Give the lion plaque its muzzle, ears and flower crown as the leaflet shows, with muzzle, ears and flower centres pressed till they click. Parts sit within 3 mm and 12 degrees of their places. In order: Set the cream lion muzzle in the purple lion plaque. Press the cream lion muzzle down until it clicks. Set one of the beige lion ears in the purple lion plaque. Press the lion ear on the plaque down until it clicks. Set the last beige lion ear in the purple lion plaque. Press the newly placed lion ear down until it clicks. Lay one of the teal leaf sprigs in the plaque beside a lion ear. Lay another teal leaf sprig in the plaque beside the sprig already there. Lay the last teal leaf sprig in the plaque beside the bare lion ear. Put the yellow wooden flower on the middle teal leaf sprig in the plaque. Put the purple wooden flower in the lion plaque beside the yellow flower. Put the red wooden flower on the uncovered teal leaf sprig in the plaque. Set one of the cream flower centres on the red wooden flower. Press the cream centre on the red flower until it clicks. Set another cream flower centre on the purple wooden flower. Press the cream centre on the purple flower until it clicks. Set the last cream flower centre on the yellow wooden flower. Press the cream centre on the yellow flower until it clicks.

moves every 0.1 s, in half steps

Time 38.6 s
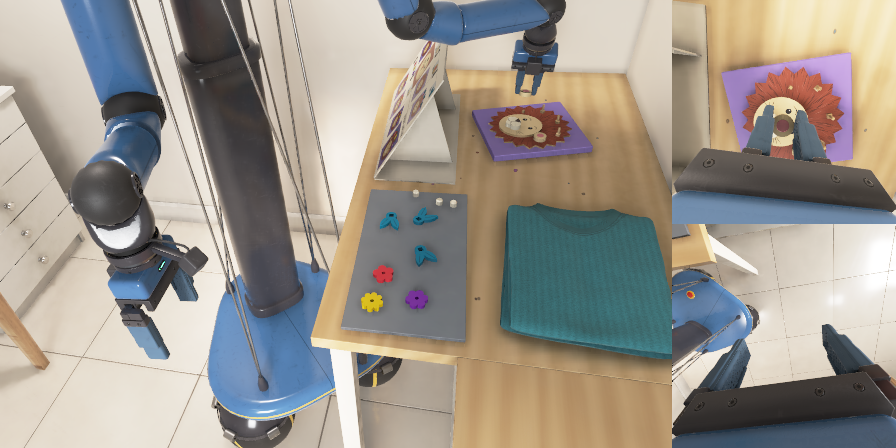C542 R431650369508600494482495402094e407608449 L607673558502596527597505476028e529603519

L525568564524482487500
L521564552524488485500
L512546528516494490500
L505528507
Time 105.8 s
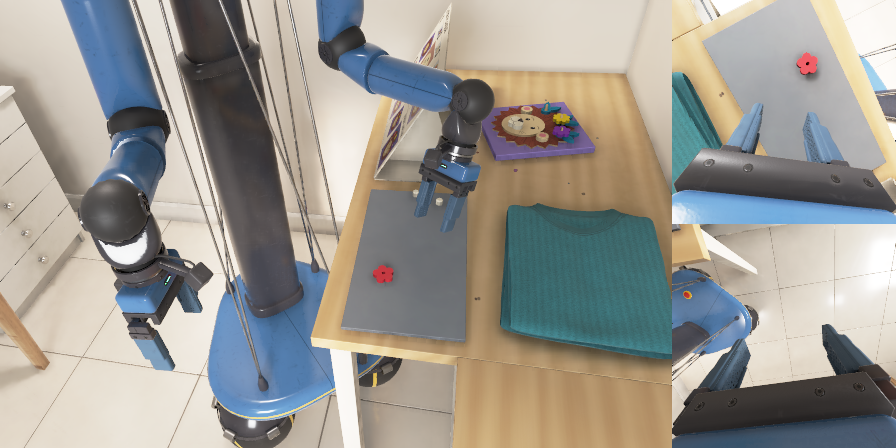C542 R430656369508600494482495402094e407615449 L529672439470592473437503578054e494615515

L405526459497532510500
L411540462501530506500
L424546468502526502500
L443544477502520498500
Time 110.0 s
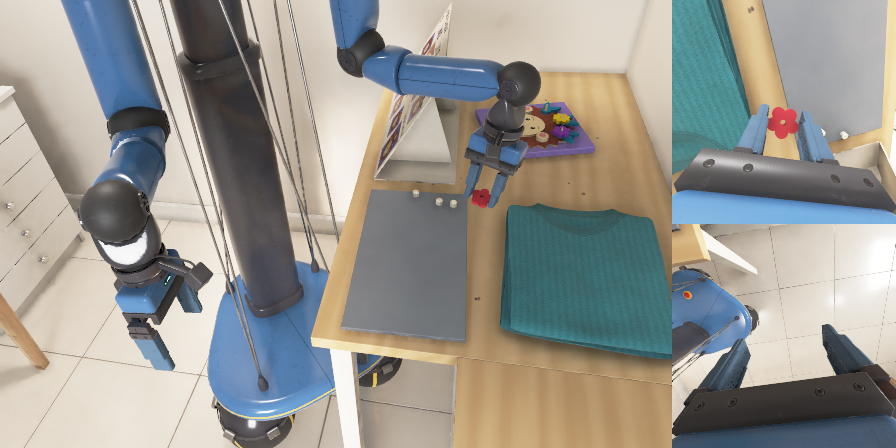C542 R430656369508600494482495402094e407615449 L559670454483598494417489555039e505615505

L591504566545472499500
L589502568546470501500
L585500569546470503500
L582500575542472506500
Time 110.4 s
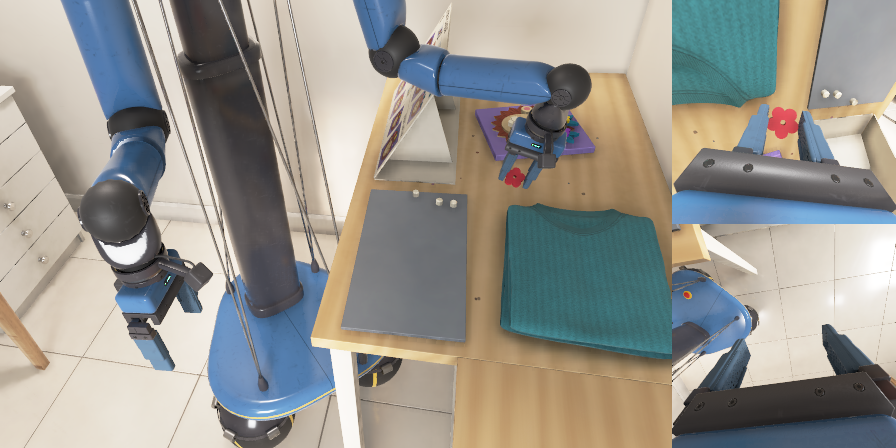C542 R430656369508600494482495402094e407615449 L579671469480595523408473529039e522611496

L577498578538472506500
L569496581527472506500
L562496584518472505500
L556498587508470503500
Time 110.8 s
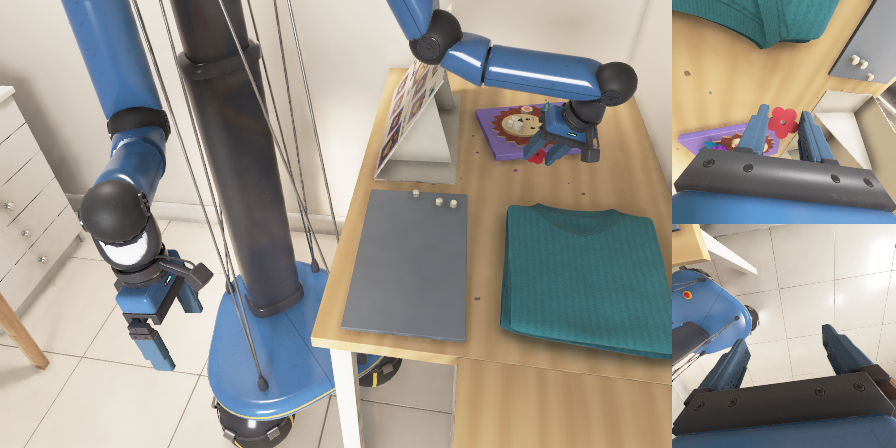C542 R431656369508600494482495402094e407615449 L594670487468587536406465502039e540604494

L549500588496468501500
L545502588486468496500
L543504587481468491500
L541504589476466486500
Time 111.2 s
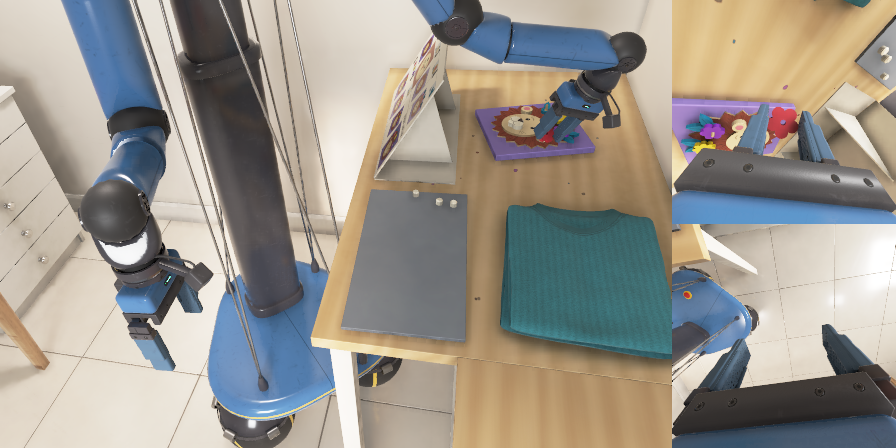C542 R431656369508600494482495402094e407615449 L605671507462590519408465481039e549600504

L541504589471464479500
L543504589472462473500
L543504589473462468500
L543508591475460464500
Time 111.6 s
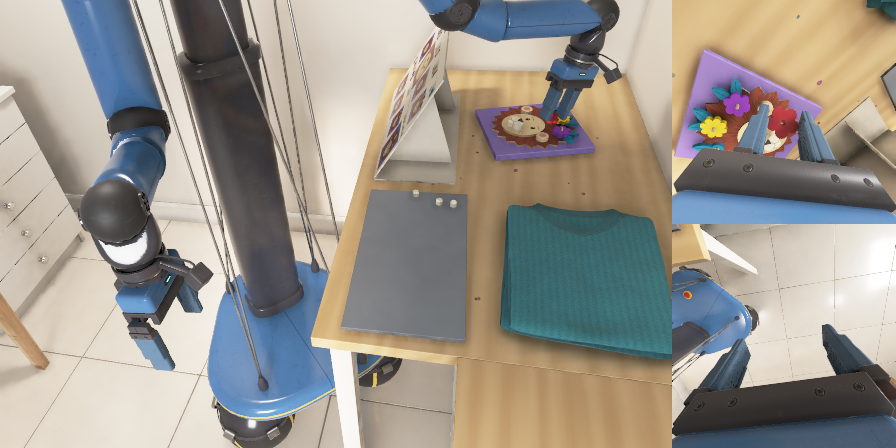C542 R431656369508600494482495402094e407615449 L614672527479597489411477461039e549600519

L541512593477456462500
L539516593483454463500
L534524594487452464500
L528528593491452466500
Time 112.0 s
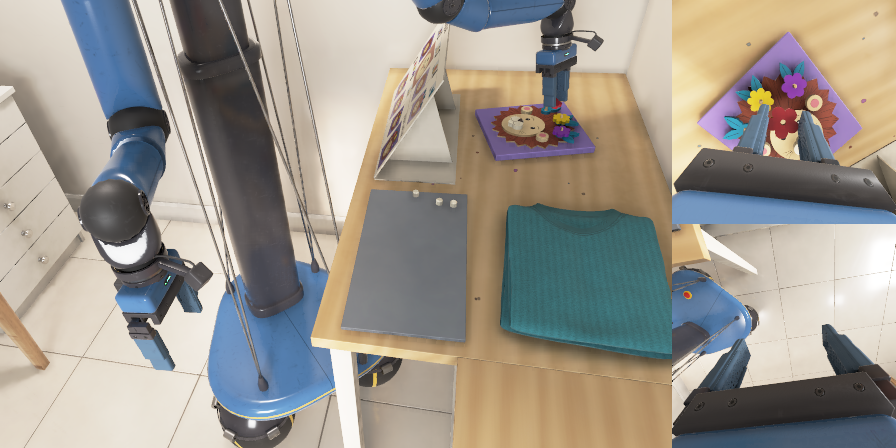C542 R430656369508600494482495402094e407615449 L623676548513596474425493434039e544600531

L521528590494454473500
L510526566497466481500
L504524529500484490500
L501518504500496498500
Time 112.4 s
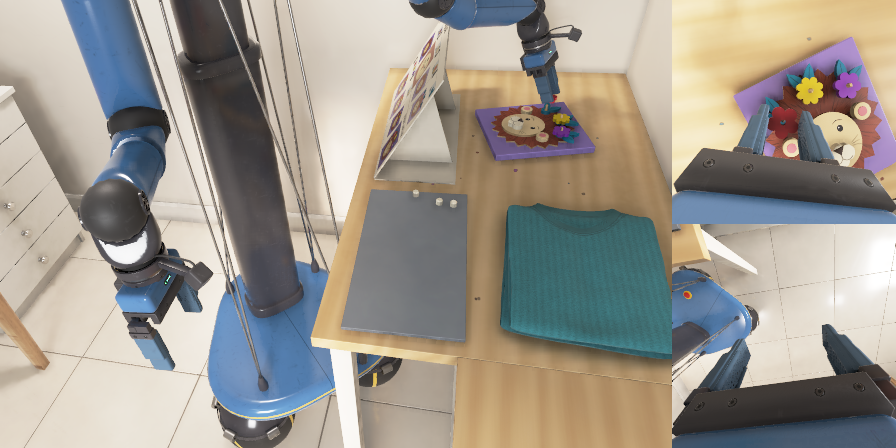C542 R430656370508600494482495402094e407615449 L626682562534591477443500418039e542600536

L501508496
hold
hold
hold
hold
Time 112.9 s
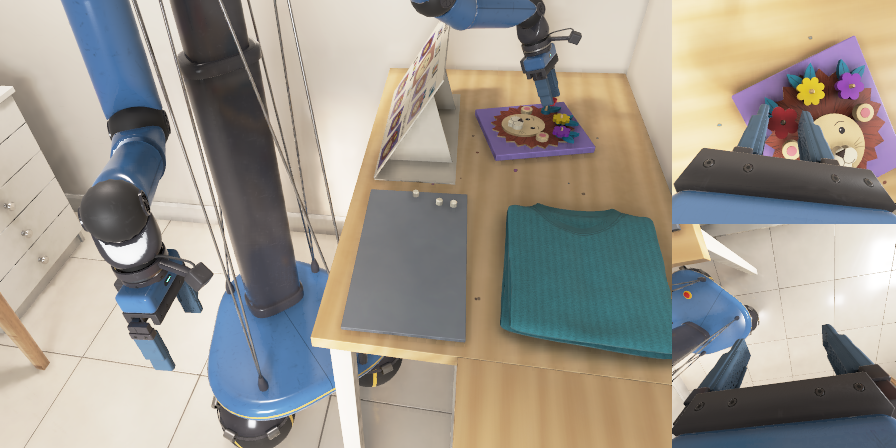C542 R430656369508600494482495402094e407615449 L626683561533591477443500418039e543599537

hold
L500500500
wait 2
L498504500500502500500
L498508500500504500500
L498512500
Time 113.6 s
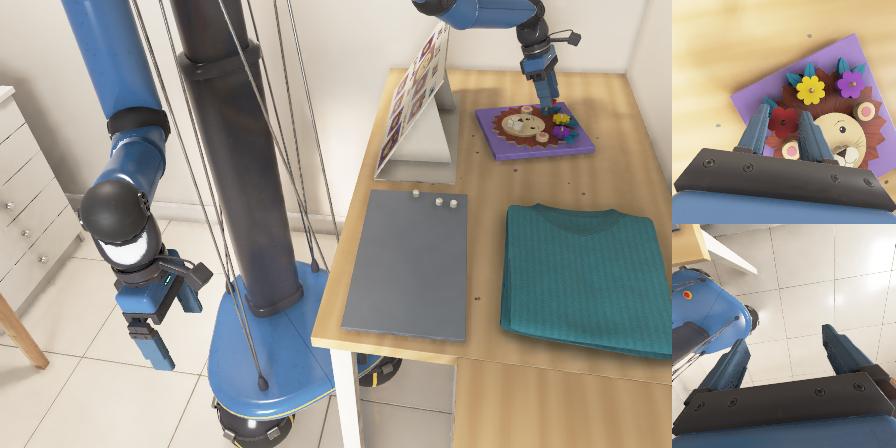C542 R430656369508600494482495402094e407615449 L625684561533591476442500419039e544599537

L498516500
L500520500
L500520500
L500512500
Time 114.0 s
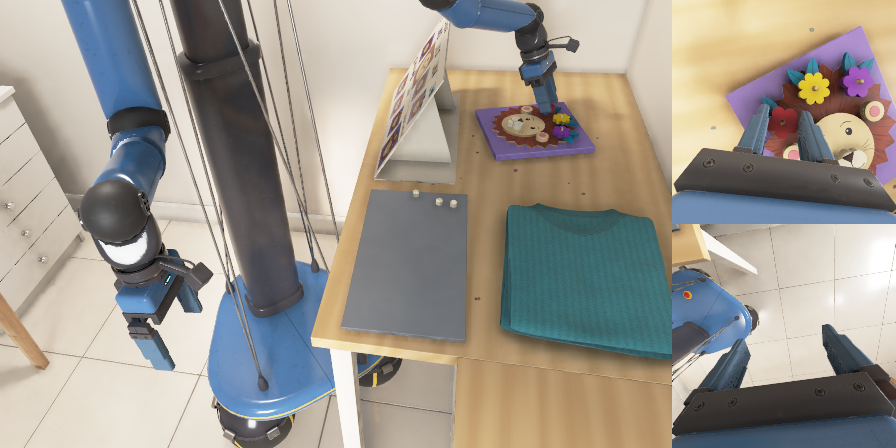C542 R431656369508600494482495402094e407615449 L625688561533591476442499419039e546596539

hold
hold
hold
L500502500500500500510
L500502500500500500508
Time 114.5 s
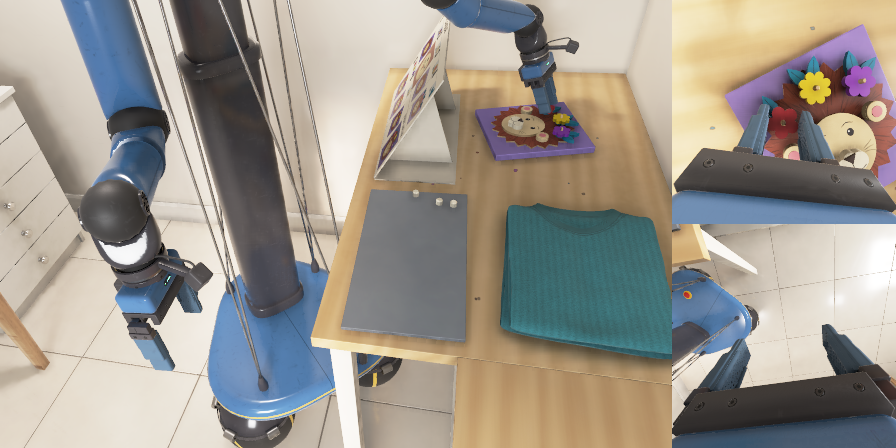C542 R430656369508600494482495402094e407615449 L625688561533591476442500419039e546596539

hold
hold
hold
hold
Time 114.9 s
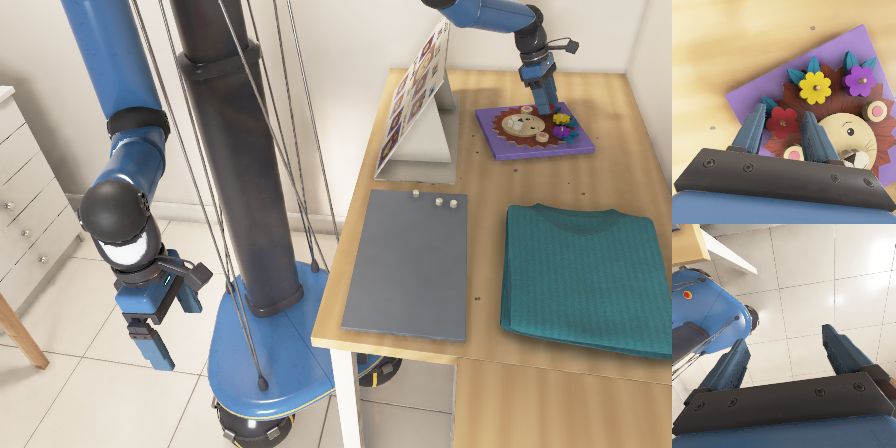C542 R430656369508600494482495402094e407615449 L625688561533591476442500419047e546596539

L500488500
L500464500
L496450487502514502500
L488450462505536507500
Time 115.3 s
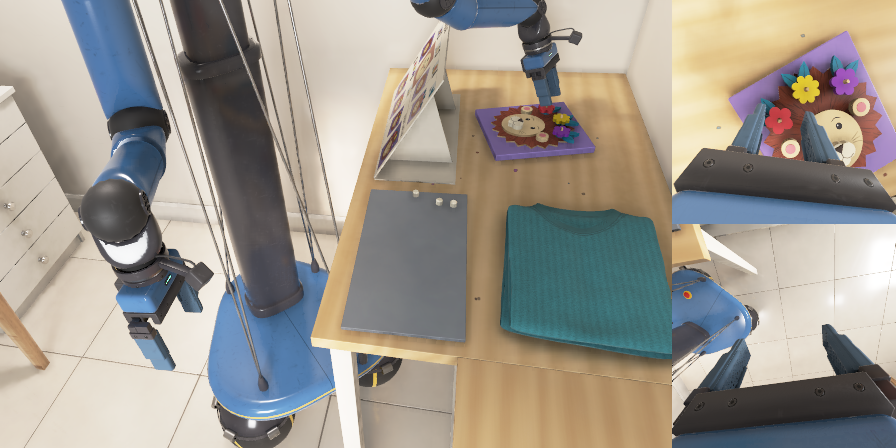C542 R431656369508600494482495402094e407615449 L625681559530592475435500424047e543599536

L480452442508552511500
L473454435511562518500
L469458435511564522500
L467466436513564524500
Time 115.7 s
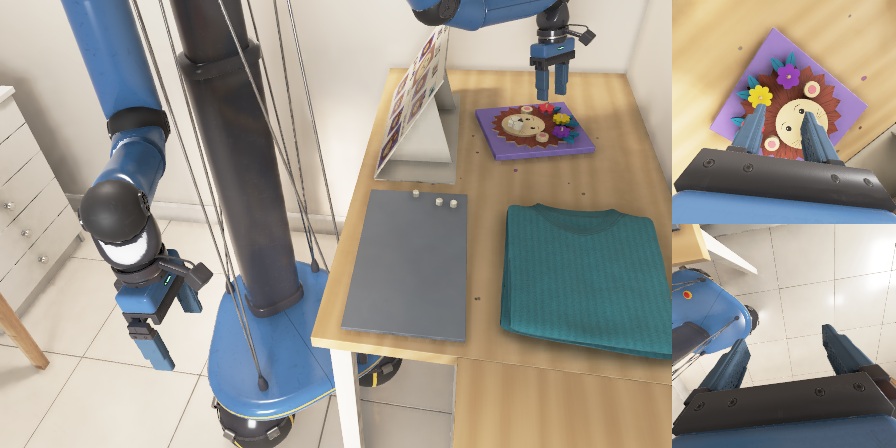C542 R430656369508600494482495402094e407615449 L619671545505597475409494460047e543601530

L465474438514564526500
L466482440514562530500
L468488445515560533500
L470494447518558531500
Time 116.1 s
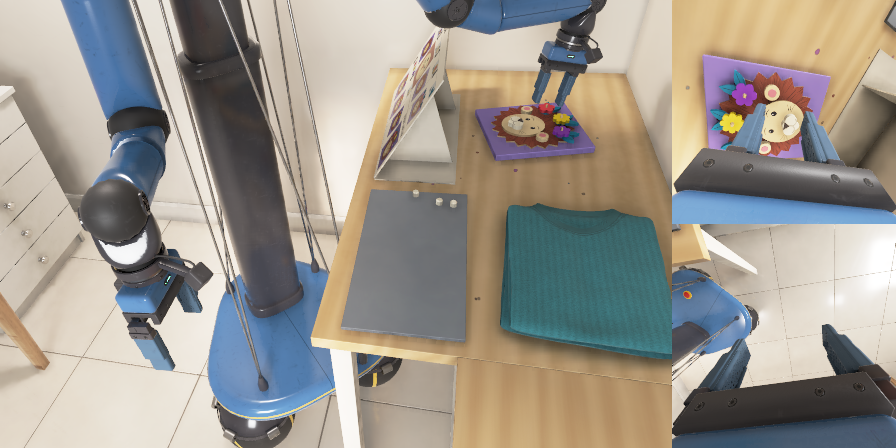C542 R430656369508600494482495402094e407615449 L611668533475596491403475503047e548600522

L471498449518558531500
L473498451518558531500
L472498455520558529500
L472496457520560529500
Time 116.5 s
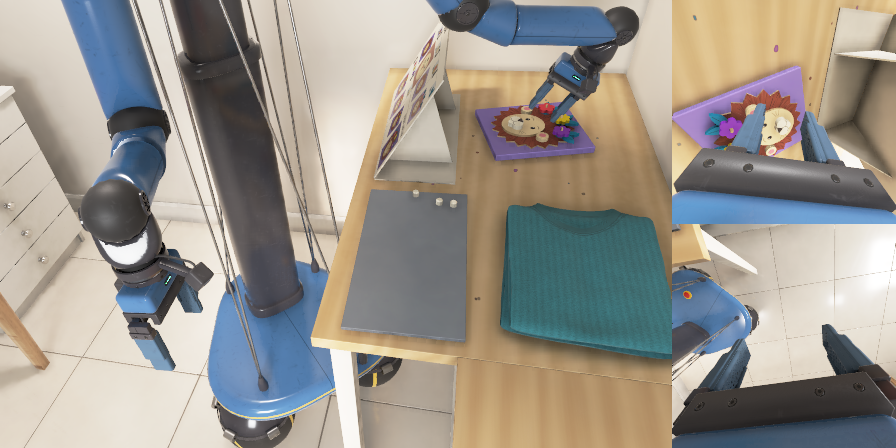C542 R431656369508600494482495402094e407615449 L605667522456587521422451538047e553597511

L472496459518560527500
L474498460516560527500
L471500461517560525500
L471500461515562524500
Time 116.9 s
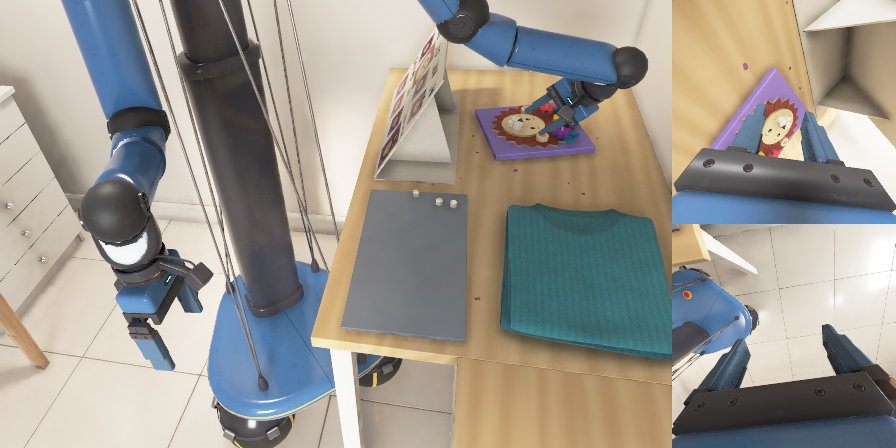C542 R431656369508600494482495402094e407615449 L599667513458573553457432560047e551598500

L469502461513562524500
L467502461511562522500
L464502460509562522500
L458504459507562523500
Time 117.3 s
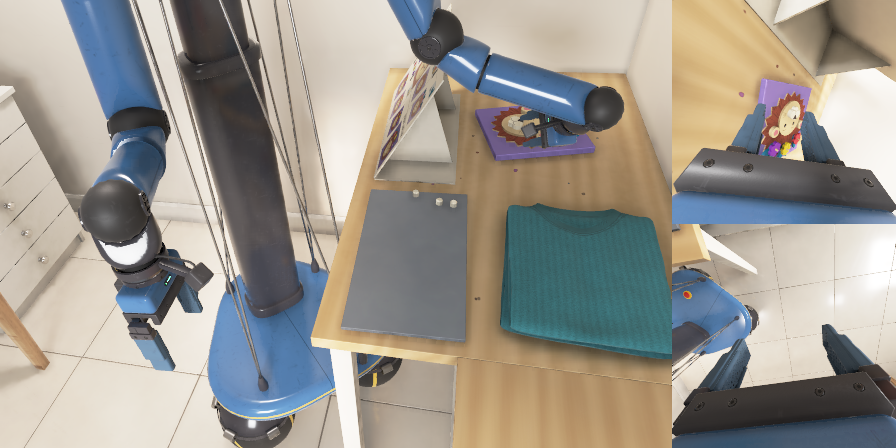C542 R431656369508600494482495402094e407615449 L592668504477563575501424564047e538604493

L451506462502562525500
L447506464498562526500
L442504467496560530500
L438502470495558534500
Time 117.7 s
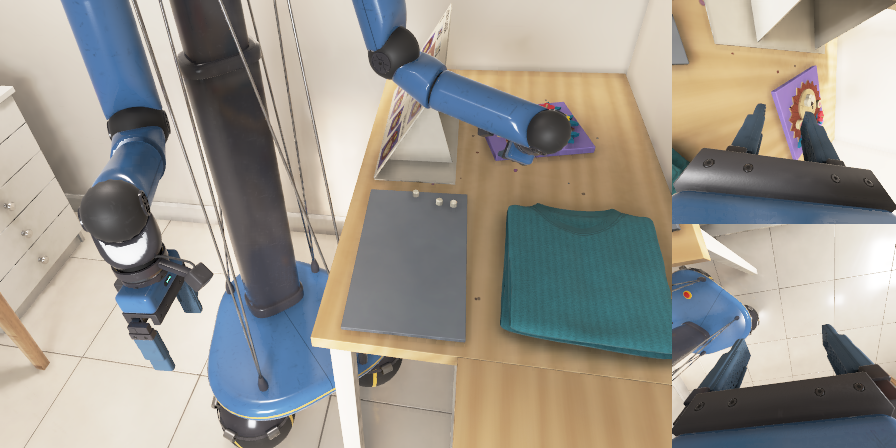C542 R430656369508600494482495402094e407615449 L579668496501562579546430554047e519612496

L435502476495558536500
L434502480492556537500
L434502484494554540500
L435502488496554540500
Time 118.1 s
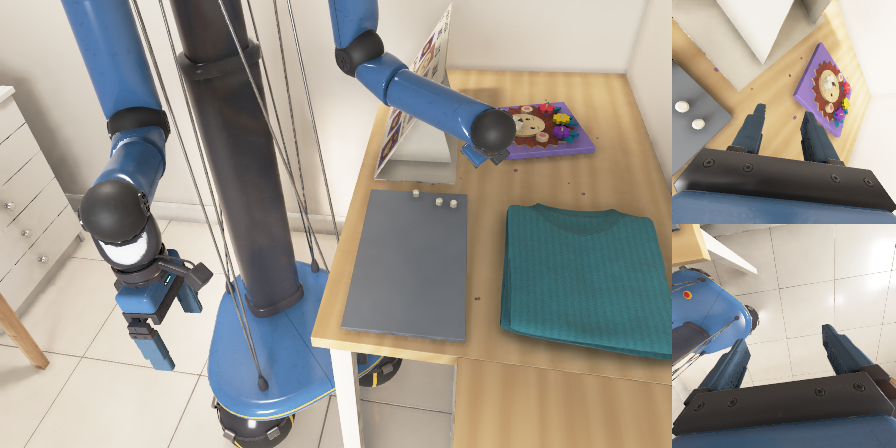C542 R430656369508600494482495402094e407615449 L564669492516568572583451528047e503615506

L436504492498554540500
L438506495500554538500
L438510497501556536500
L439514499501558535500
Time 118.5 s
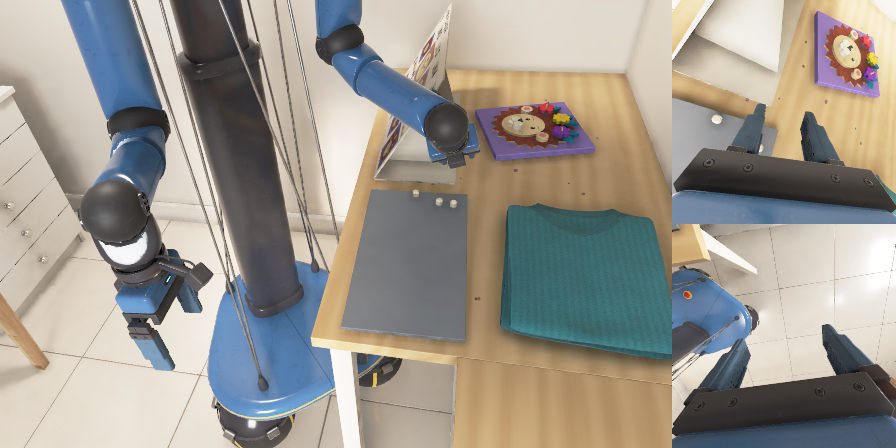C542 R430656369508600494482495402094e407615449 L550670490525574562597478488047e493614518

L443518502501560531500
L447526502502562525500
L451534503503562521500
L453540503502564516500
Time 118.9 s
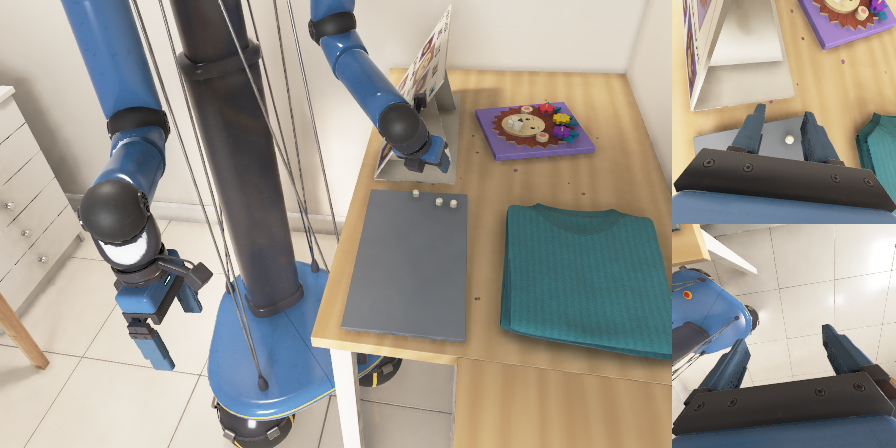C542 R430656369508600494482495402094e407615449 L539676491539578549582495443047e490611533

L459542502500560514500
L469536503500548510500
L481526503499532506500
L491512503499514504500
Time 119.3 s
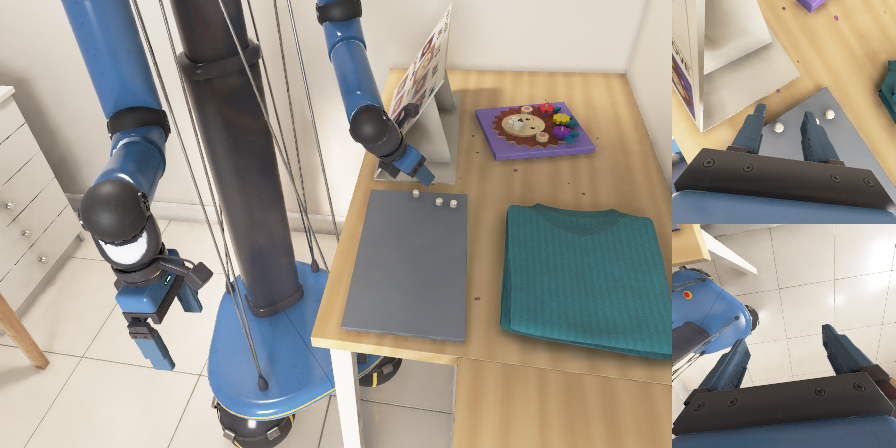C542 R430656370508600494482495402094e407615449 L533683492548581535560500420047e494608545

hold
hold
L498526500500500500486
L498552500
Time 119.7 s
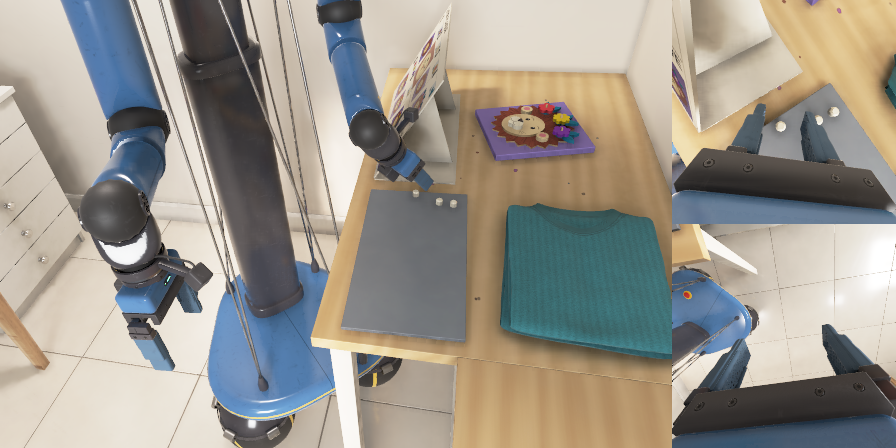C542 R430656369508600494482495402094e407615449 L533687492547581535559500419047e494608544

L498546500
L500528498
L500514500
hold
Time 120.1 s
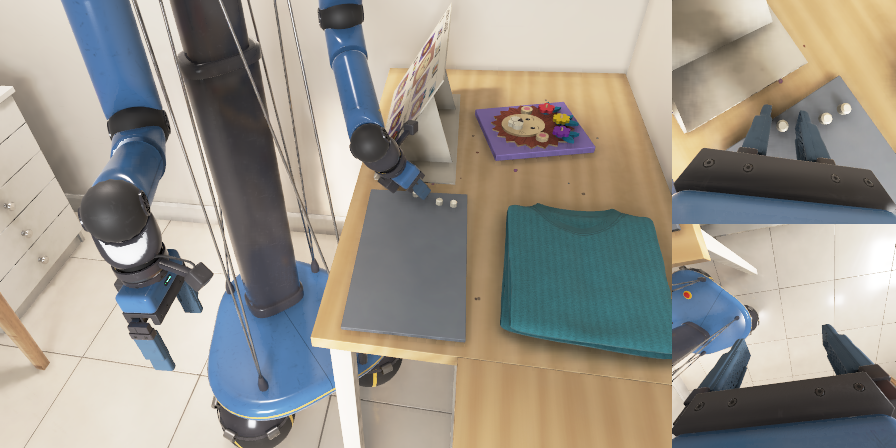C542 R431656369508600494482495402094e407615449 L533693491547581535559500420033e494609541

hold
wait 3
L500500500500498500467
hold
hold
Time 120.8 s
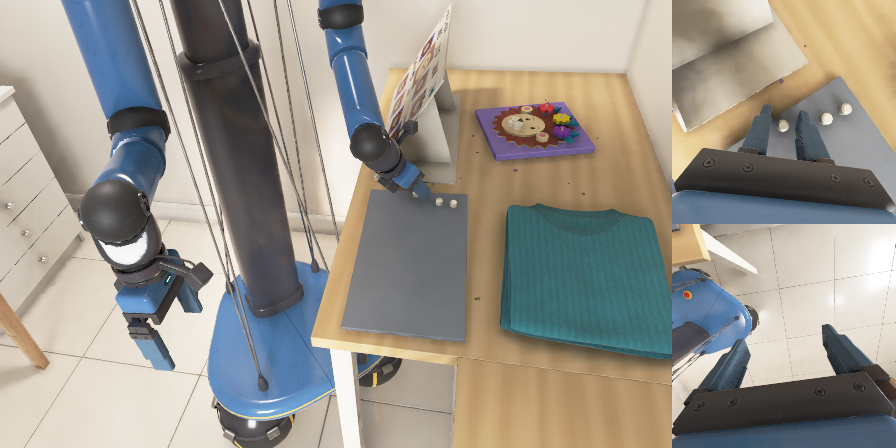C542 R430656369508600494482495402094e407615449 L533693491547581535560500420033e494609541

hold
hold
hold
hold
hold
